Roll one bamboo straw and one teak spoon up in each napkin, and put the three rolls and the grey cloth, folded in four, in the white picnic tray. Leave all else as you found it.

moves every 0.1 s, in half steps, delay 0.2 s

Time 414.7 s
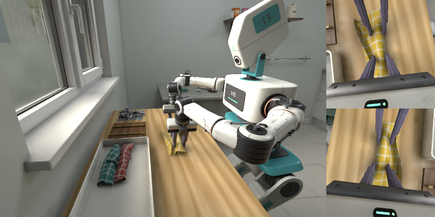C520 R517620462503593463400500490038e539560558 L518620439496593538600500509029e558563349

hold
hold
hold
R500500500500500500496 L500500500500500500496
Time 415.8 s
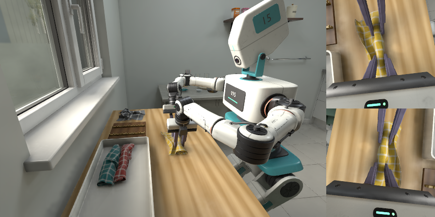C520 R517620462503593463400500490025e539560558 L518620439496593537600500509025e558563349

hold
R500502500500500500496 L500500500500498500496
R500500500
R502502500500500498496 L498500500500500500496
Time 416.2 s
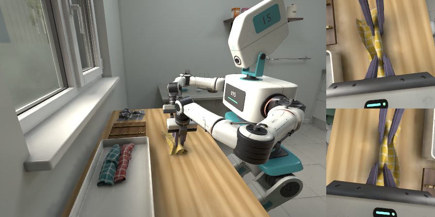C520 R517620462503593463400499491018e539560558 L519620439497593537600500509018e558563349

hold
hold
R500494500500498500500 L498492500500498502500
R500484498 L498484500
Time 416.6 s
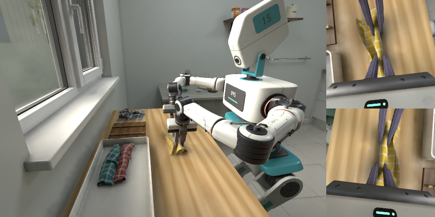C520 R517620462503593463400500491017e539560558 L519620439497593538600500509017e558563349

R498476498500500502500 L496478498
R498474496500500502506 L496474498500500502500
R498472496500500502500 L496472498500500504500
R496470498500500502500 L494470497
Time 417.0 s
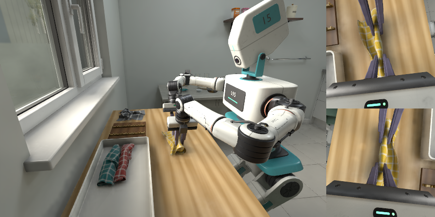C520 R517618462503593463400500490017e539559558 L519618439496593538600500509017e558561348

R496472498500498504500 L494472497500498502500
R495474493 L494474495500498504500
R493476487500500502500 L491476489
R488476481500500504500 L488476481500500504500
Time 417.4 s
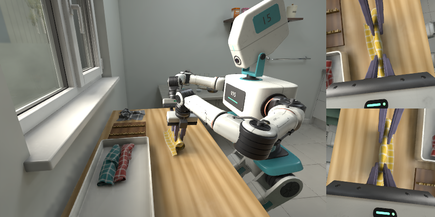C520 R516612462501593463400497491017e539556557 L518611438494593538600502509017e558559348

R485476468499500506500 L483476468499500506500
R480476458499500506500e485478462 L480476460499498508500
R476480452499500506500 L474480451499500506500
R475482449499498506500 L473482449499500506500
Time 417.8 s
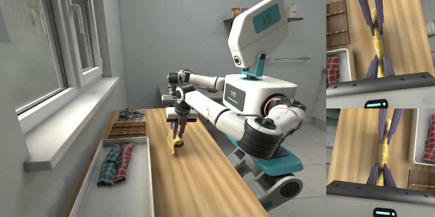C520 R513605457498593463401494491017e537553553 L515605434491592537599506509017e560557346

R475488449499500506500 L473488449497498506500
R473490449497500508500 L470492451497498506500
R470496451497500508500 L468496451499500506500
R468500451499498506500 L466500453499500506500
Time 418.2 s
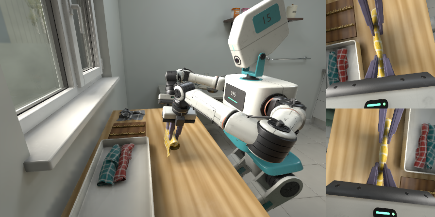C520 R508602446494593463401490491017e533550543 L509602423487592537599511509017e565556342

R462502450499498506500 L462502450499498506500
R460502450499500506500 L460500450499498506500
R462502452499500506500 L460502452499498506500e511496493
R464502455499500506500 L464502456499498506500e509494495
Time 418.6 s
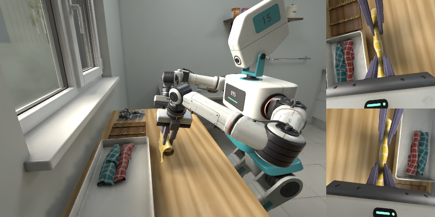C520 R500601435490592462402485490017e531549532 L502601412483592536599515509017e568558339

R469500463 L469500463497498506500e504502496
R478500472498498504500 L476500474
R487502485 L487502487500500502500
R496502496500500502500
